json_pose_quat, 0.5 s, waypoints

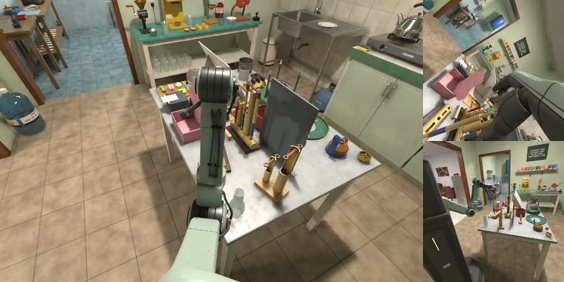R 201 -641 365, -19 -47 -86, 56 -77 30, 108, tips 19 -8 149, 31 120 150, 8 119 150, -13 48 79. Base. Head -73 44. Camera 54 -78 748, 21 -68 -70, -96 -29 0
{"arm": {"position": [0.201, -0.641, 0.365], "rotation": [0.209, 0.928, 0.264, -0.160], "gripper": 0.108, "thumb": [0.019, -0.008, 0.149], "index": [0.031, 0.120, 0.150], "middle": [0.008, 0.119, 0.150], "ring": [-0.013, 0.048, 0.079]}, "base": [0.000, 0.000, 0.000], "head": [-1.272, 0.775]}

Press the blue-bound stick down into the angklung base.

{"arm": {"position": [0.171, -0.693, 0.293], "rotation": [0.190, 0.949, 0.252, 0.010], "thumb": [0.020, -0.008, 0.149], "index": [0.030, 0.120, 0.150], "middle": [0.008, 0.120, 0.150]}, "head": [-1.270, 0.774]}
